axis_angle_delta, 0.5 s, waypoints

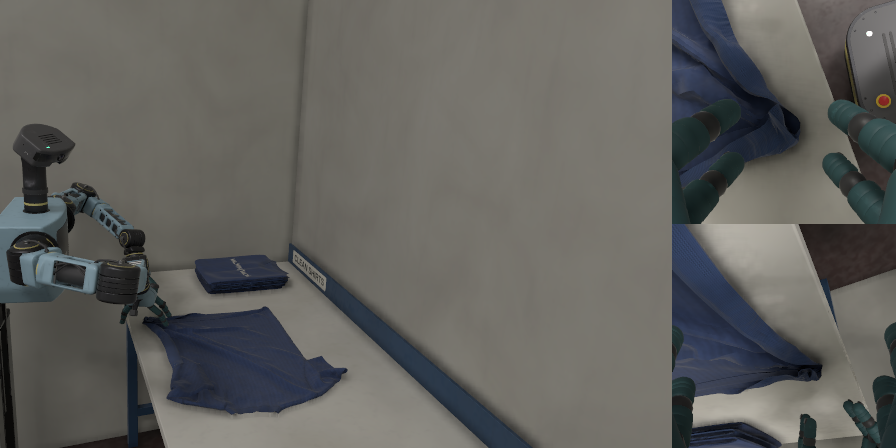R 347 -17 916, 11 41 -91, -97 26 -1, 112, tips 18 -66 131, 19 66 131, -19 66 131, -19 -67 131. L 332 174 887, 14 -50 -85, -95 17 -26, 50, tips 19 33 131, 19 -33 131, -19 -33 131, -19 33 131. Base. Camera 368 -1792 1750, 30 92 -27, 96 -28 9

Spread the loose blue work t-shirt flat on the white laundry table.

right position: 0.0 0.0 0.0; index: 0.0 0.0 0.0; middle: 0.0 -0.1 0.0; ring: 0.0 0.0 0.0
left position: 0.0 1.7 2.8; rotation: 0.41 0.56 0.72 11.3; gripper: 5.0; thumb: 0.0 0.0 0.0; index: 0.0 0.0 0.0; middle: 0.0 0.0 0.0; ring: 0.0 0.1 0.0
base: 0.0 0.0 0.0
